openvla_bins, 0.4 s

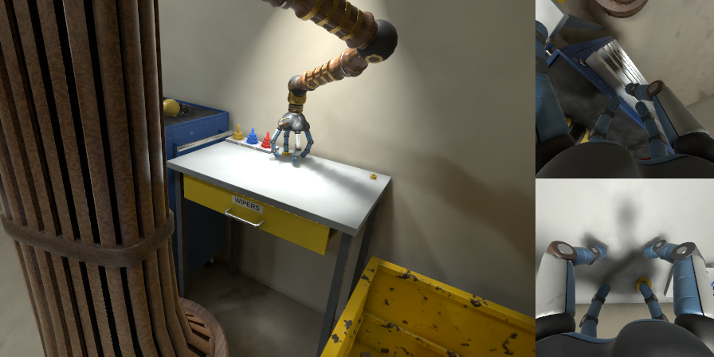R 96 -107 1360, -8 90 42, -22 -43 88, 95, tips 0 -56 179, 57 0 179, 0 58 180, -57 0 179. L -579 -272 1239, -8 91 41, -42 34 -84, 20, tips 0 14 179, 140 0 161, 0 -26 179, -45 0 179. Base. Camera 1342, 8 -91 -41

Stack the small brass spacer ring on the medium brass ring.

127 117 132 128 128 128 101 128 136 128 121 128 128 128 128 128 136 128 128 128 128 128 128 128 128 26 128 128 128 128 128 128 128 128 128 128 128 128 128 128 128
